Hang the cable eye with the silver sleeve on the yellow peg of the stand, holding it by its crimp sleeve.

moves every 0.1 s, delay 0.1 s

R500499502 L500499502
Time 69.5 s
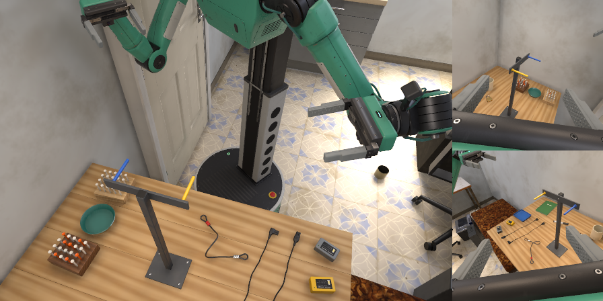C550 R435605433555539426420497440110e429666509 L546610353402520492492497600110e613660425

L498508502500500497500
L496521501500500494500
L493535500500500491500
L491546499500500488500
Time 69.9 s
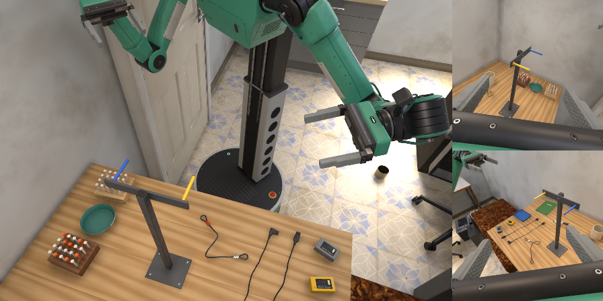C550 R435605433555539426420498440110e429666509 L545617352404527492491498600110e613660427

L490551499500500488500
L491552499501501489500
L491552499501501490500
L491551499500500491500
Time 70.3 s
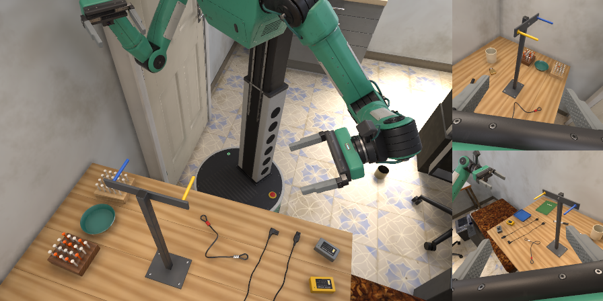C550 R435605433555539426420498440110e429666509 L540640351410543494492498600110e615661432

L491551499499500493500
L491551500500500494500
L491550500500501495500
L491550499499501495486
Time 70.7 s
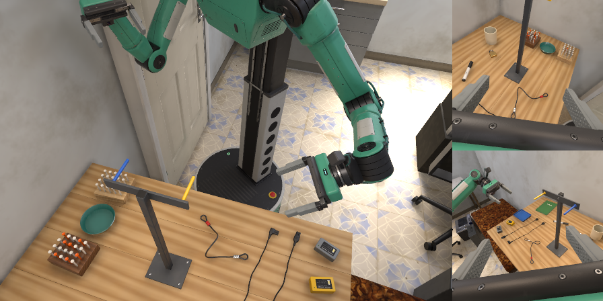C550 R435605433555539426420498440110e429666509 L536663350415552495493499600110e614663436

L491550499500500496500
L491550499500500497484
L491550499
L491549499499501498486
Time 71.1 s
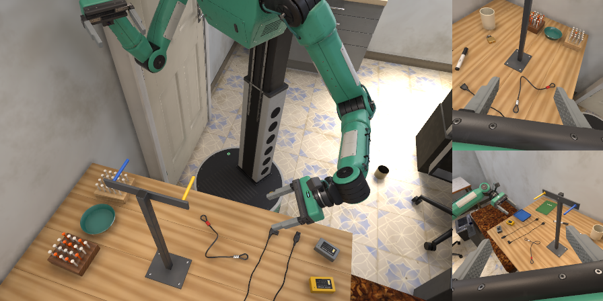C550 R435605433555539426420498440110e429666509 L532687349417556496494499600082e609667438

L491549499
L490549499500500499487
L490549499500500499500
L490549499499501499486
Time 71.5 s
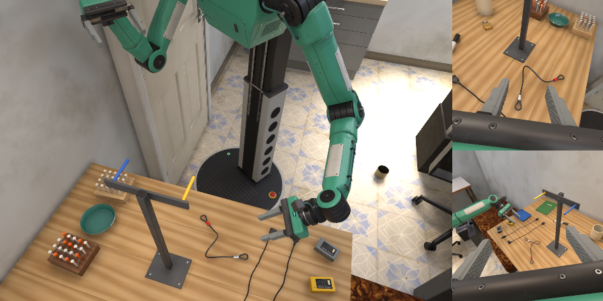C550 R435605433555539426420497440110e429666509 L527709348418557497495499600055e602672439

L489549499
L488548498
L488545499500500499500
L490540500
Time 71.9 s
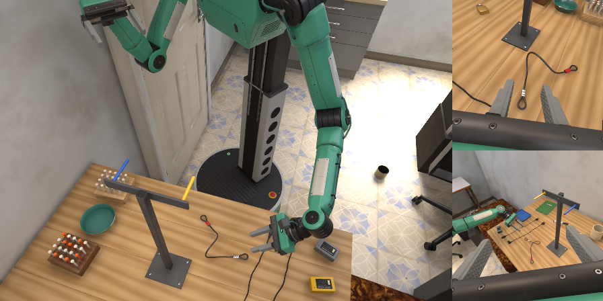C550 R435605433555539426420497440110e429666509 L522732347418557497497500600041e592677436

L492532500
L493525500
L495515500
L498505501500500499500
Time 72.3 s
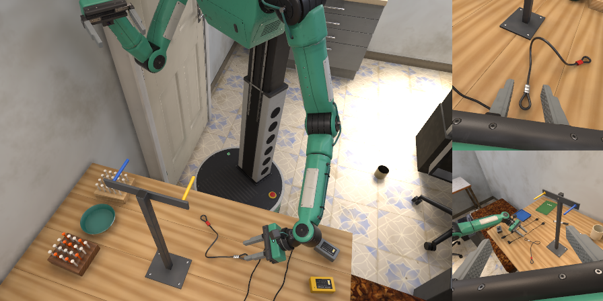C550 R435605433555539426420498440110e429666509 L518746347418558498497500600041e584679432

hold
hold
hold
hold
hold
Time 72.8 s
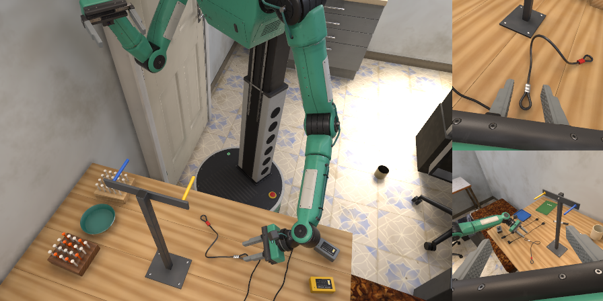C550 R435605433555539426420498440110e429666509 L518746347419558498497500600041e583680432

L500498502
hold
L501498502
hold
hold
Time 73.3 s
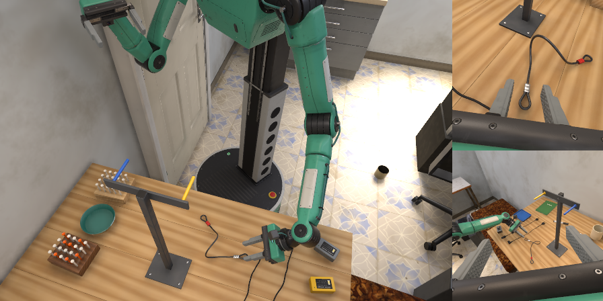C550 R435605433555539426420498440110e429666509 L518746347419559498497500600041e583680432

L495504501499500500494
L491511502499500500486
L489515503
L489516503500501500500
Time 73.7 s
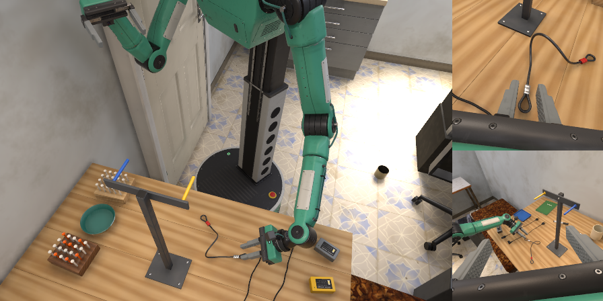C550 R435605433555539426420498440110e429666509 L516750347419558498497500600027e581680432

L489516502
L490516502
L492513502
L494508502
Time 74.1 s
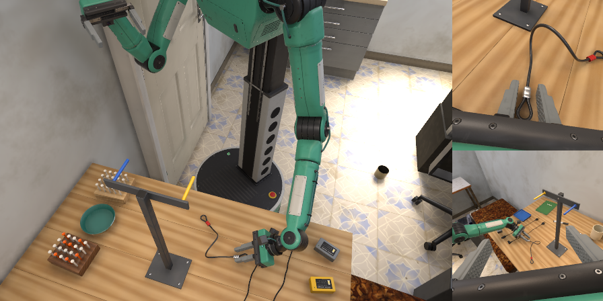C550 R435605433555539426420498440110e429666509 L511757348419558498498500600027e575681429

L497505502
L499502501
L499501501500500500473
hold
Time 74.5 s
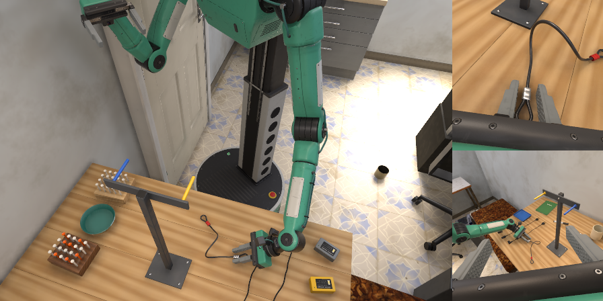C550 R435605434555539426420497440110e429666509 L510759348419558499498500600027e572681427

hold
L500501500
L500500500
L500493500
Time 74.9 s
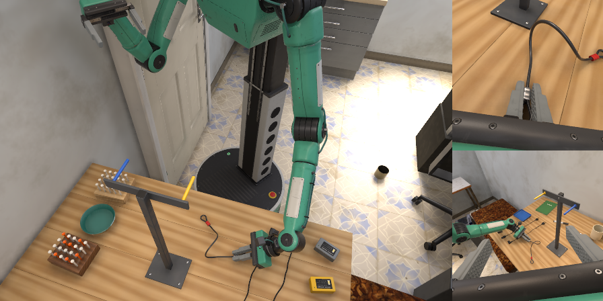C550 R435605434555539426420498440110e429666509 L509759348418558499498500600012e572681427

L500484501
L500470502
L500460503
L500456502
